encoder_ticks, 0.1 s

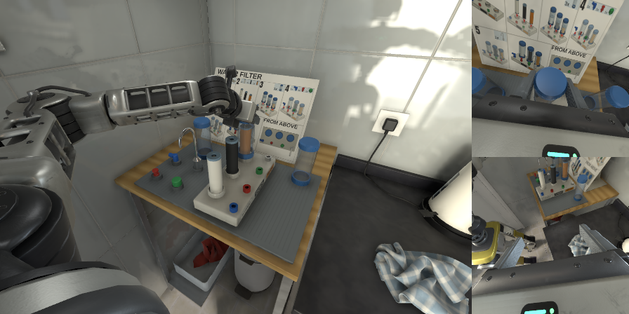R joints 61 60 -25 108 -56 90 -40, 387 -192 1177, 5 80 -59, 100 0 7, 110. L joints 78 75 -77 109 -136 58 58, 560 401 1050, 79 18 -58, 22 -98 0, 56. Torso joints 419. Base. Head 41 35. Camera 107 57 1309, 62 53 -58, 65 -76 0
2738,2734,1769,3275,1409,3068,1597,110,2941,2905,1174,3290,500,2704,2710,56,419,0,0,2048,2509,2450

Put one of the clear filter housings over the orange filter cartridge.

2738,2734,1769,3275,1409,3068,1597,110,2929,2906,1171,3290,487,2695,2719,46,419,0,0,2048,2509,2450
